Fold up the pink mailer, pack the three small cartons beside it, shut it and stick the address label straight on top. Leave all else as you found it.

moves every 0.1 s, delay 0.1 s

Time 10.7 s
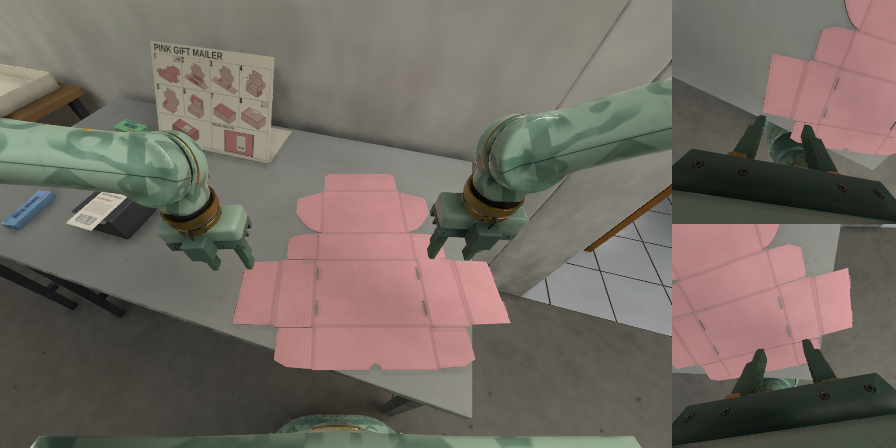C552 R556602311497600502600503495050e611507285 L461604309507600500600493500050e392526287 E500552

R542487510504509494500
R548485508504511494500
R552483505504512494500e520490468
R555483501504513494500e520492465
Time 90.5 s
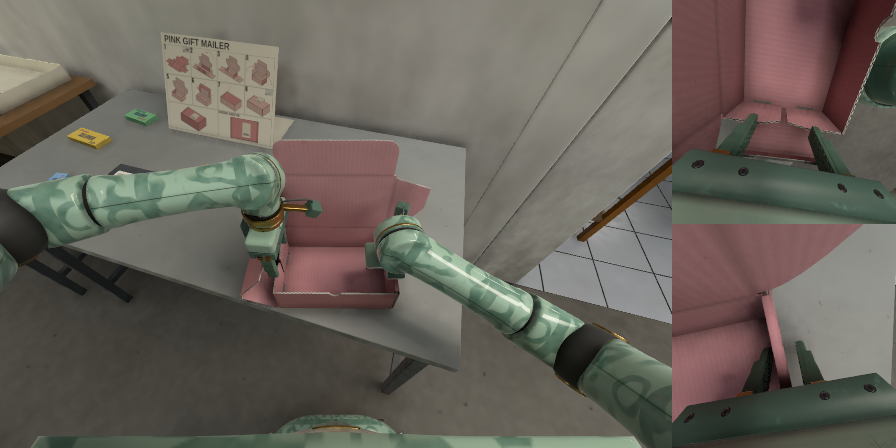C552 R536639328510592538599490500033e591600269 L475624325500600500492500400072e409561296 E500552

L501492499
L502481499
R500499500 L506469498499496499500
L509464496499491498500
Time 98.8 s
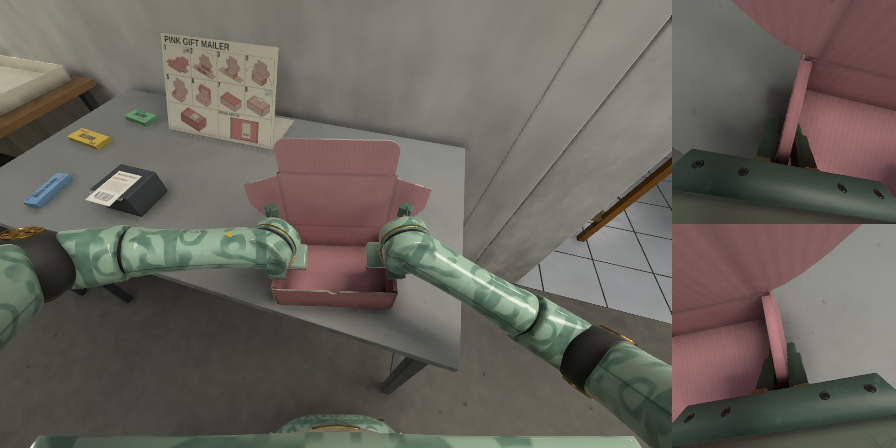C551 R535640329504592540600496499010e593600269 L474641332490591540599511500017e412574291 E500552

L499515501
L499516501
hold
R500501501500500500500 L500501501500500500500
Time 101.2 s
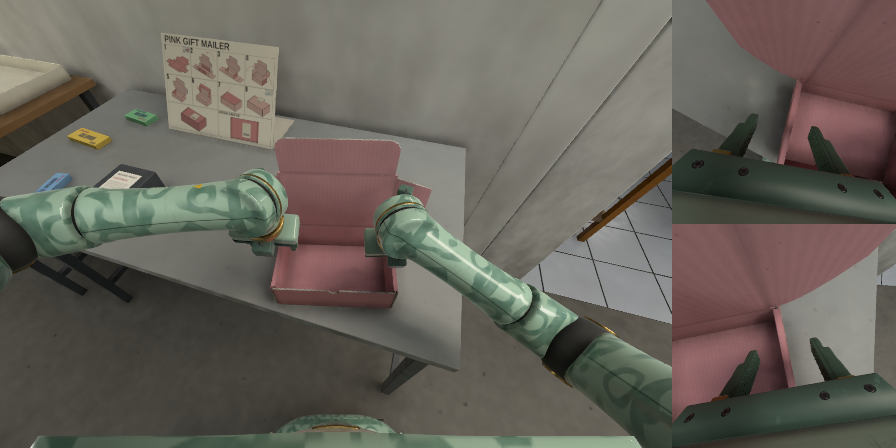C552 R535627328510592537599489498070e587600272 L471617328493595530600509497070e406561293 E500552

R522475474480501504500e544452529 L477480471478498495500
R526478469477502506500e550444522 L486488482486499496500
R524479469478503507500e543452510 L495496494
R515486480485502505500
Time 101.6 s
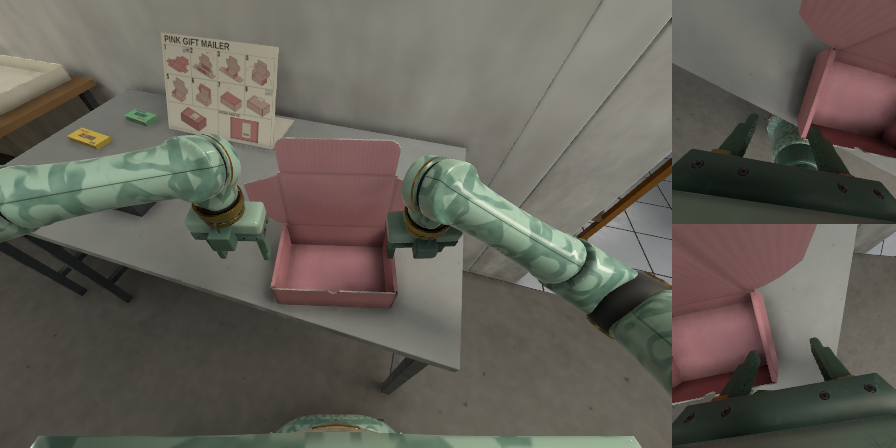C552 R543615318506599512600494499070e603582282 L462610317500600502600500497070e396554289 E500552

hold
R501499499498501500500
hold
hold
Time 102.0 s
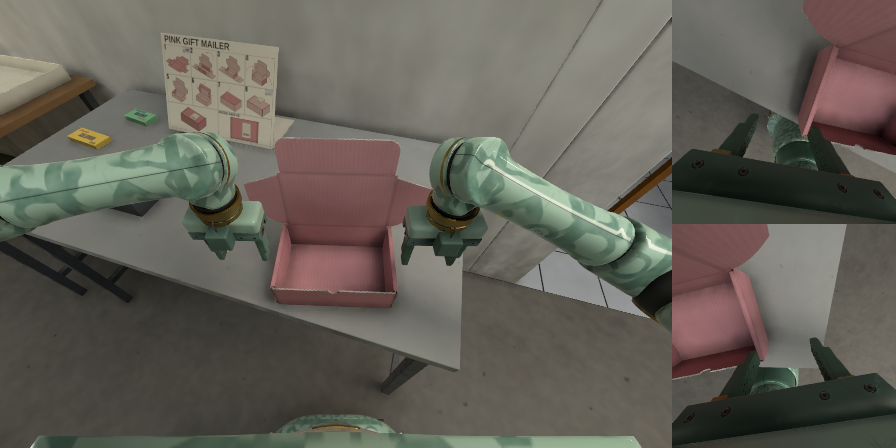C552 R547612313502600499600498497070e609575283 L462610317500600501600500497070e396554288 E500552

B500503500
B501509501
B502516501
B503523501
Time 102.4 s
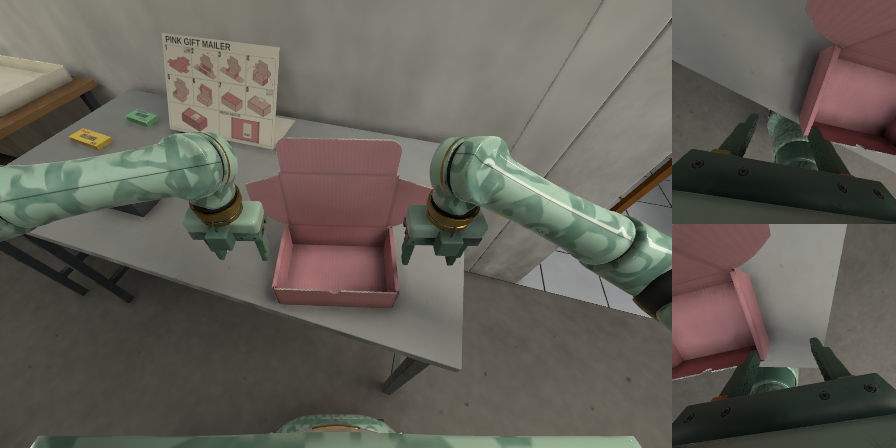C552 R547612313502600499600498497070e608575283 L462610317499600501600501497070e395554289 E500552

B504529501
B504534502
B504540502
B505545502
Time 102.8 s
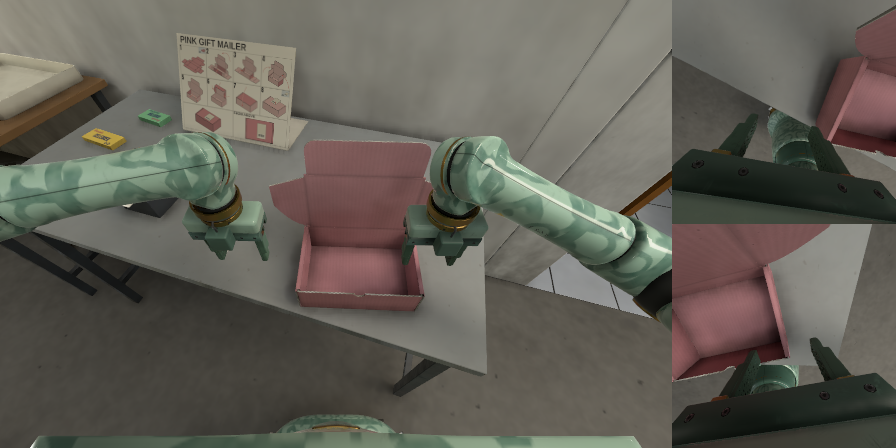C552 R547612313502600498600498497070e609575283 L462610317500600501600500497070e395554288 E500552

B506550503
B507554503
B507557503
B507560503
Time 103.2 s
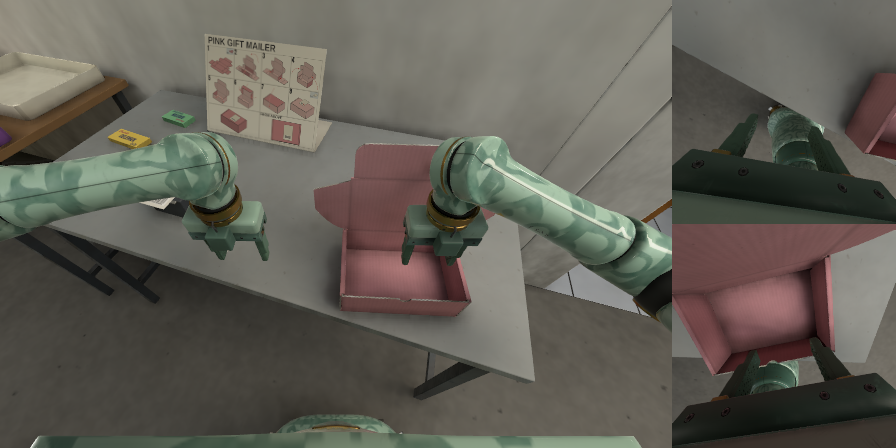C552 R547612313502600499600498497070e609575283 L462610317500600501600500497070e395554288 E500552

L500499499 B507563503
B507564503
B508565504
B508565504
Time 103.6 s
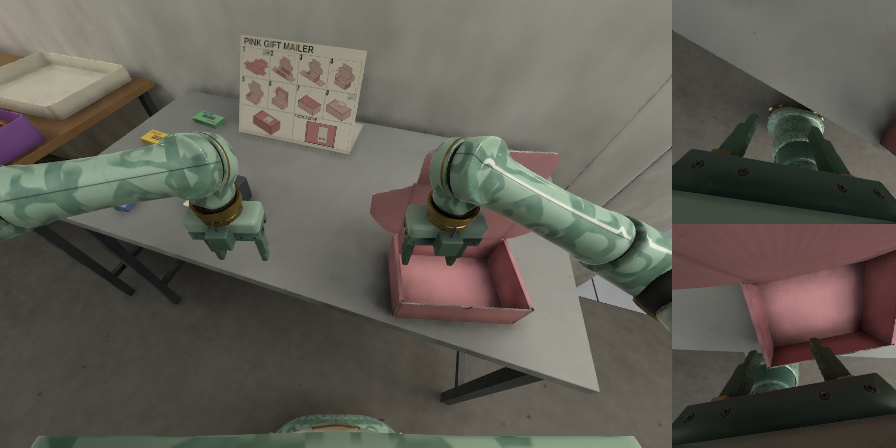C552 R547612313502600499600498497070e609575283 L462610317500600501600500497070e396554288 E500552

B507565503
B507564503
B507561503
B507559503
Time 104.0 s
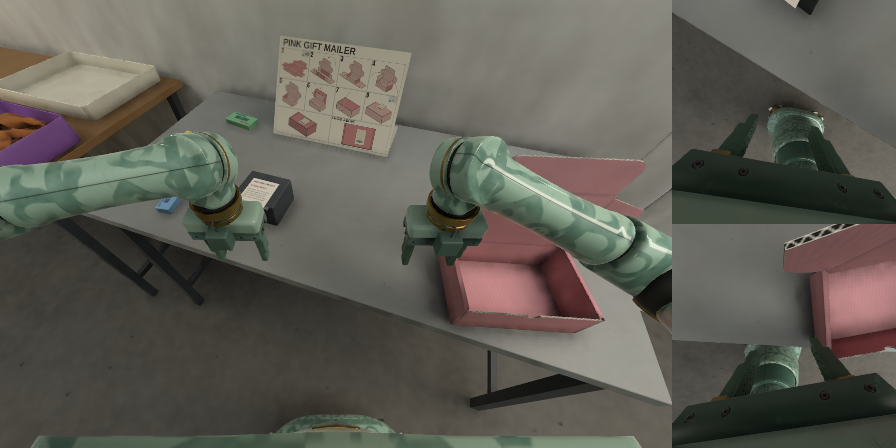C552 R547612313502600499600498497070e609575283 L462610317500600501600500497070e396554289 E500552

B507555503
B506552503
B505548503
B505542502
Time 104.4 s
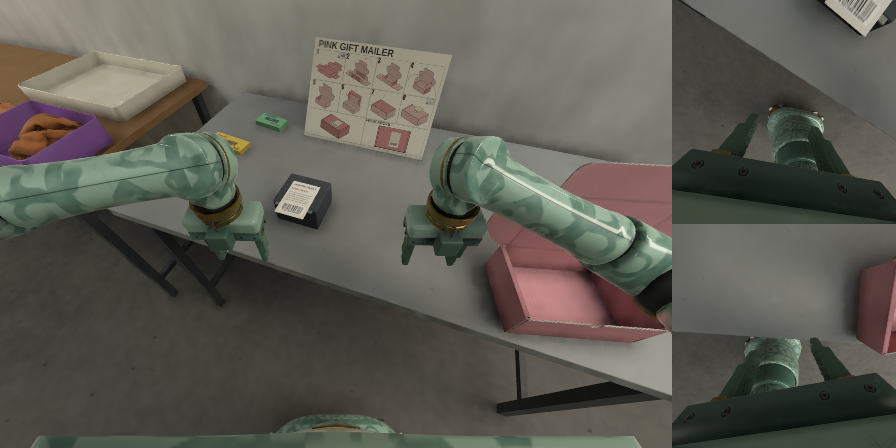C552 R547612313502600498600498497070e609575283 L462610317500600501600500497070e396554288 E500552

B505537502
B504531502
B503526501
B502519501
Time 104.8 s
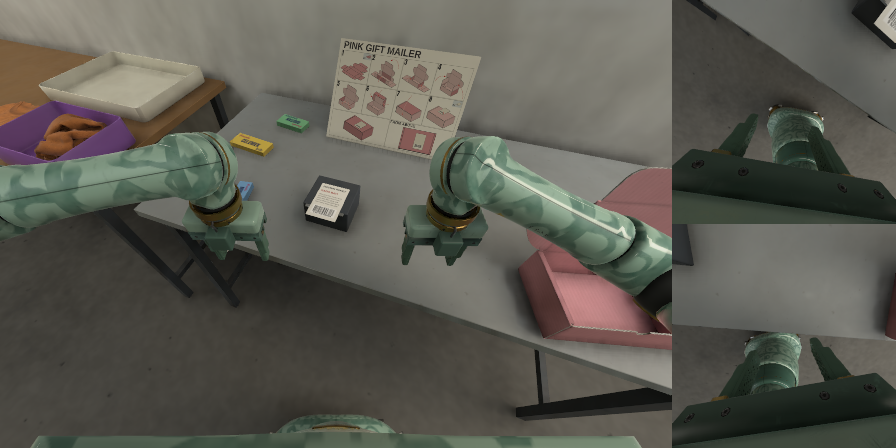C552 R547612313502600498600498497070e609575283 L462610317500600501600500497070e396554288 E500552

B501513501
hold
B501501500
B502501501
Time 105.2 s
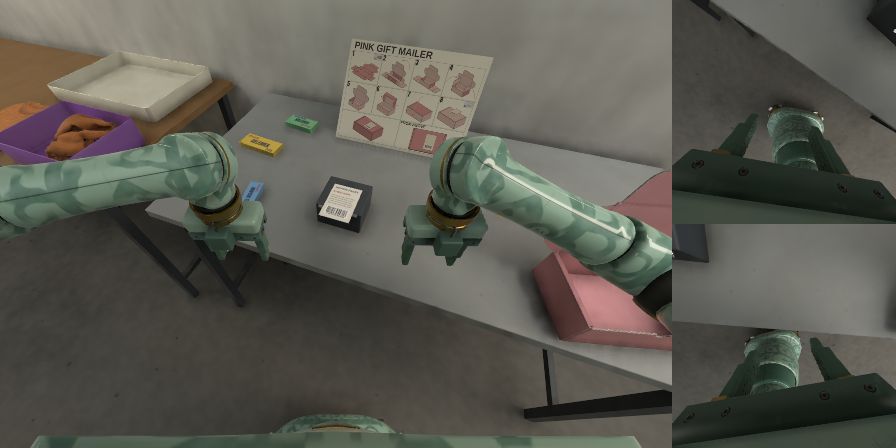C552 R548612313503600498600497497070e609575283 L462610317500600501600500497070e396554288 E500552

B504501503
B505502504
B507503505
B509503506
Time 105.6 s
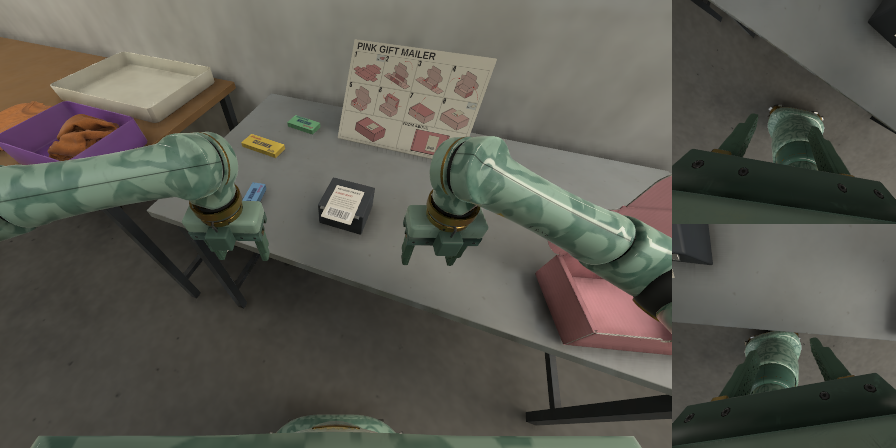C552 R547612313502600499600498497070e609575283 L462610317500600501600500497070e396554288 E500552

B510503507
B511504508
B513505510
B515506511
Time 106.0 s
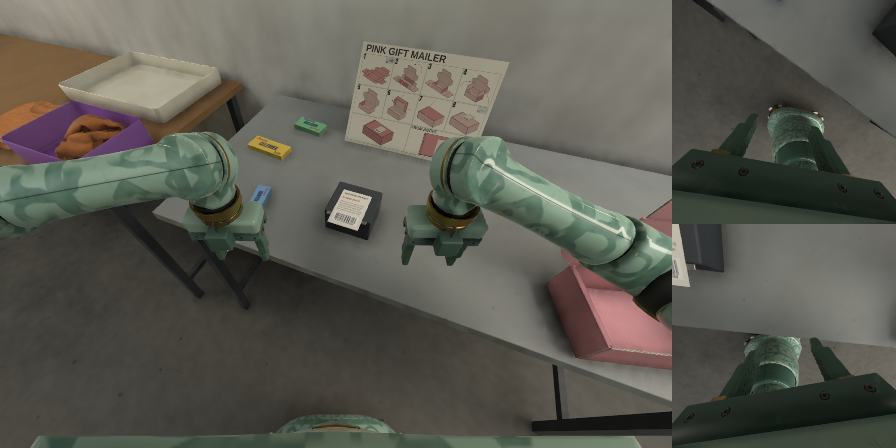C552 R547612313502600499600498497070e609575283 L462610317500600501600500497070e395554288 E500552

B516507511
B518507512
B519507514
B520508515
